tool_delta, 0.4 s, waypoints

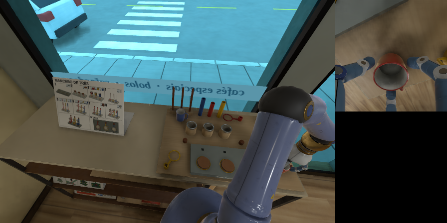R 539 649 286, 1 100 0, 87 -1 49, 59, tips 0 -38 147, 32 19 147, -32 19 147. Base. Camera 698, 0 72 70, 100 0 0

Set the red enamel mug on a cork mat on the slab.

R500500500500500500476t500512498i487492496m513492496 B500500500
